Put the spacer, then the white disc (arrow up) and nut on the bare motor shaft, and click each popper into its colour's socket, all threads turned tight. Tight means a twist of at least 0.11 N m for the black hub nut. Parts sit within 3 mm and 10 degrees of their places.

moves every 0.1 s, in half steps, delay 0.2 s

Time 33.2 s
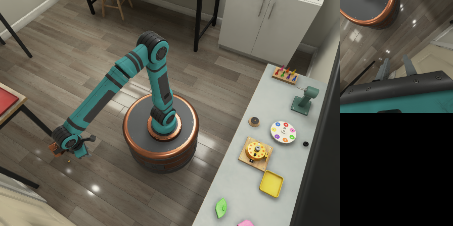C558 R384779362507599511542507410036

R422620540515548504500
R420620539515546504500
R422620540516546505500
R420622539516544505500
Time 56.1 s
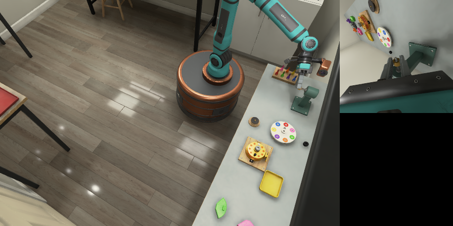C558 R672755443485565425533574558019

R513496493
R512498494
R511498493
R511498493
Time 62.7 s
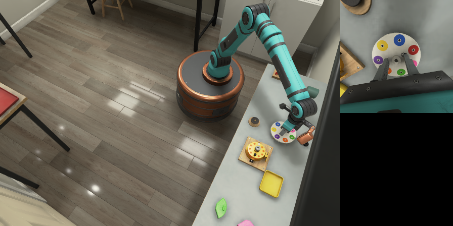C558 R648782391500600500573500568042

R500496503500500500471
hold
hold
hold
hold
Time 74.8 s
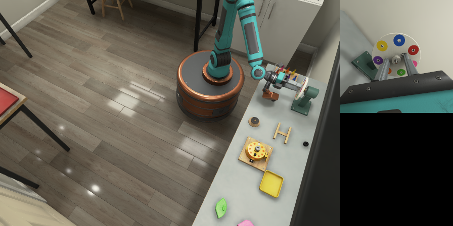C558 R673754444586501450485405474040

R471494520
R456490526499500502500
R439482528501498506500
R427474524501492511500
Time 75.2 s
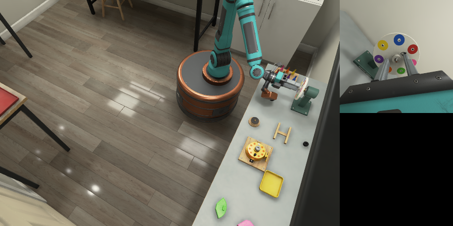C558 R670754446586501450485405474040

R426468500505486519500
R432468469509478527503
R454474430515472535500
R473486399520466542500
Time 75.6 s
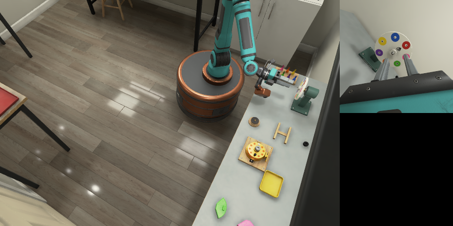C558 R658750446589511457497404471043

R495500381523466549500
R510510372524466553500
R520520375524468557500
R526524378524472560500
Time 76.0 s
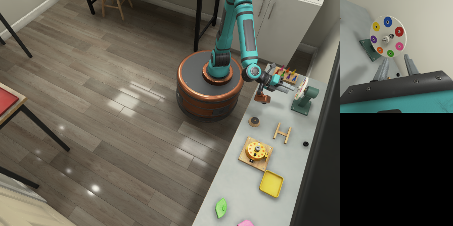C558 R657749430590534474523410462043

R528530382521476563500
R529534383517482565500
R530538386516486567500
R532542390512492568500
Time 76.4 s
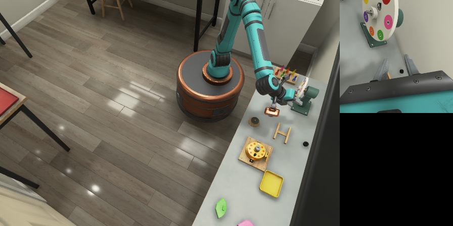C558 R661754411576564492556429457043

R532546393509496569500
R534550397505502571500
R533554401501506570500
R535558408499508568500
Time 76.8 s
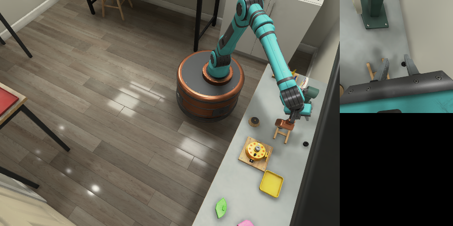C558 R666761394548588500579457456043

R535560418497508562500
R533558429497508552500
R528552446496506537500
R521544461497504523500
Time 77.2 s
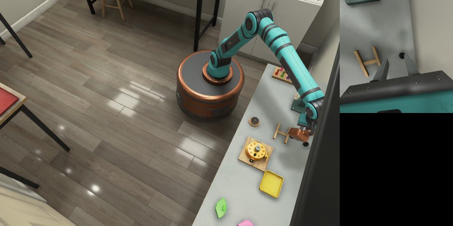C558 R672772378513599499587488452043

R513532477497502513500
R507522491
R502510497
hold
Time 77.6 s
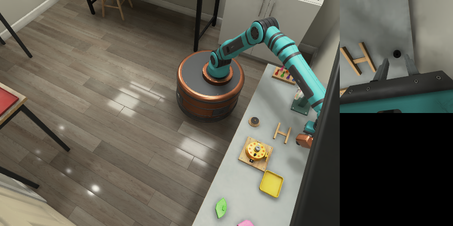C558 R674777374505600497587495451043

hold
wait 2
R500504503
R500512503
R500526503
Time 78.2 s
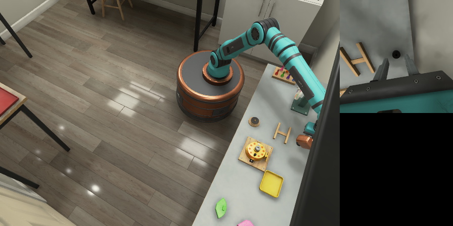C558 R674778374505600497587495451043

R502536501501500498500
R503540502
R502536504
R500526503
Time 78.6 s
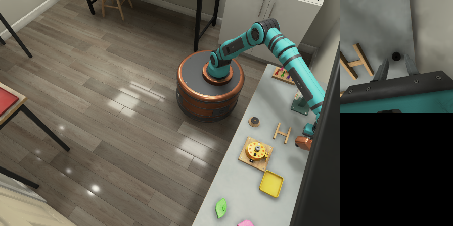C558 R675784374505600498587495451043

R500516503
R499508502
hold
hold
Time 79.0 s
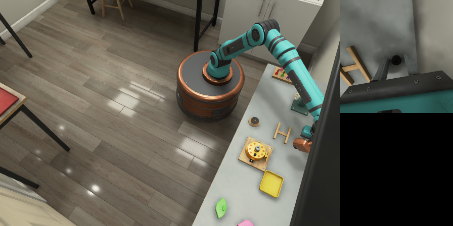C558 R675787374505600498587494451043

R499496502500500500460
R499496502500500500460
R499496502500500500460
hold
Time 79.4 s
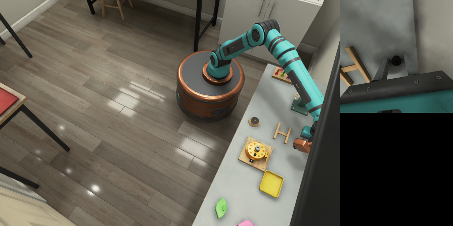C558 R675787374505600498587494451025

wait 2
R499492504
R499484504497500500500
R496470505494496501500
R495454506489488501500
R492438507479472504500
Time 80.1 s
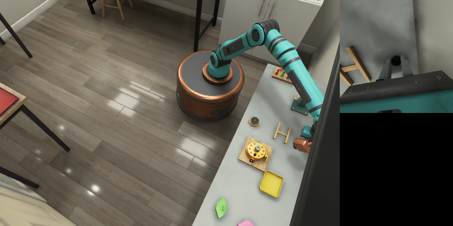C558 R675786374505600497587494451024

R490424510469456506500
R487416510459436513500
R484416513452422518500
R483416515449414526500
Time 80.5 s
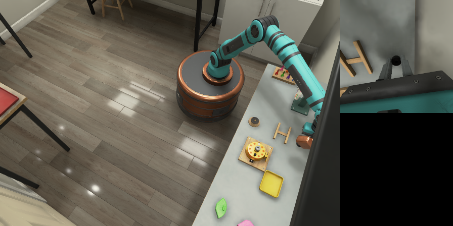C558 R674778375504599488593492465024

R481418518449410531500
R481416521449410536500
R480418525449408541500
R481420531450410547500
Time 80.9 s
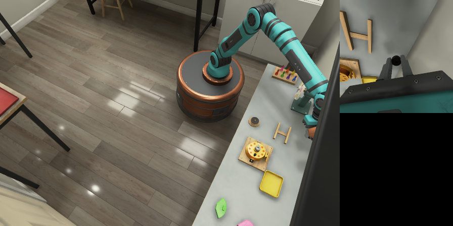C558 R671765377502593463599502512024

R479422537449410551500
R479424542451412555500
R477426545451414558500
R477430548450416563500
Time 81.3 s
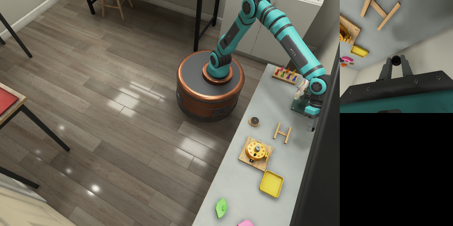C558 R668754381504581441578534552024

R476434553450418565500
R477438561448422566500
R477440571447426563500
R474442584446434552500
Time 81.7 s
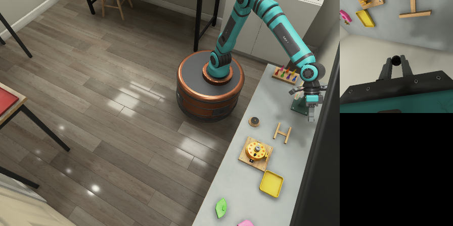C558 R664742389511563423526573563024

R473444598446442536500
R469448613446452516500
R466454626447458499500
R462466634448460494500
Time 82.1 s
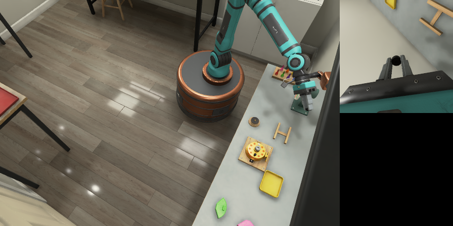C558 R661734401524545414490589544024

R464476635446462500500
R467490627440460521500
R473500617434462542500
R482512606427462562500
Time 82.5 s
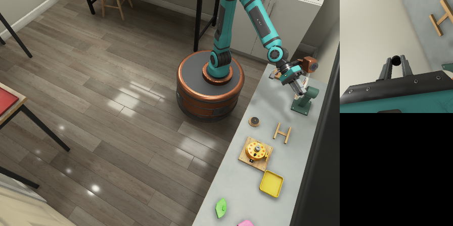C558 R655729423545517412482598510024

R491524598423462574500
R500536590421462580500
R506548582418462580500
R516560569418462578500
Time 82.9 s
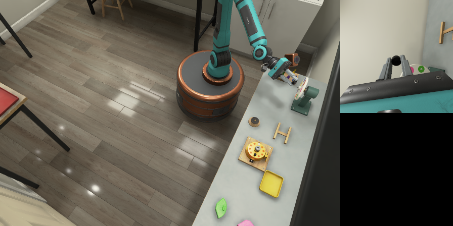C558 R653731437557503418455585472024

R526568557419460573500
R537572540424460567500
R541572525431460558500
R545566511445466543500
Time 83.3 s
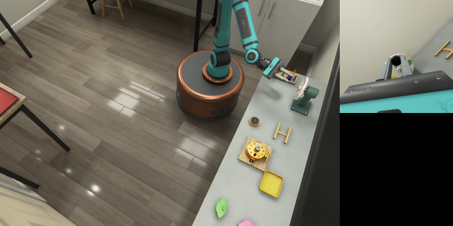C558 R657742449575498434438533429024

R544560499459472532500
R540546491476480517500
R533532488
R523516490498494503500
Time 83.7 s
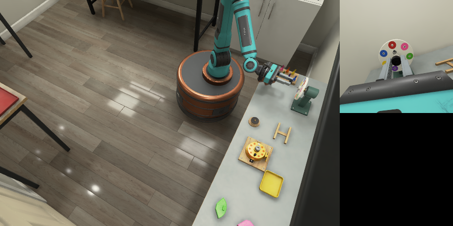C558 R663751450584499446446502416024

R515506494
hold
R503498500
hold
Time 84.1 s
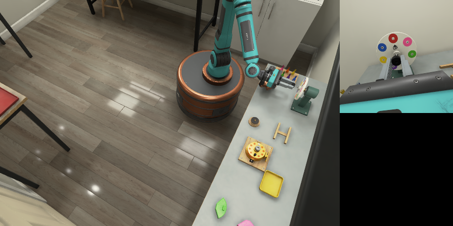C558 R667755448587500450450499413024

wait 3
R500496500
R504496498
R505496497500498500500
R507496495
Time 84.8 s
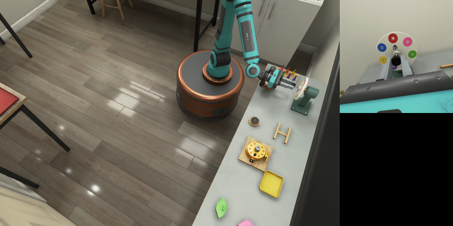C558 R667755448587500450450499414024

R508496493
R511498493
R512498494
R512498494
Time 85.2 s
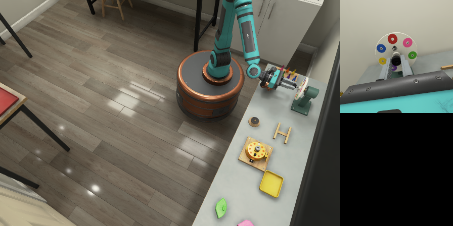C558 R668754447587500451451499413024

R511498496
R511498496
hold
R499498502
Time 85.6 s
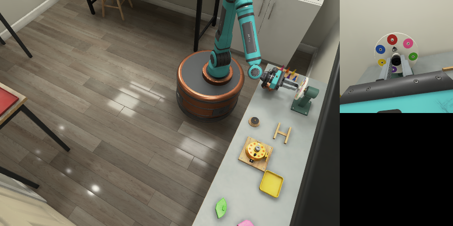C558 R670754446587500450450499413024

hold
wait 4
R500498500499500502505
R500498500505500497500
R500498500539500477500
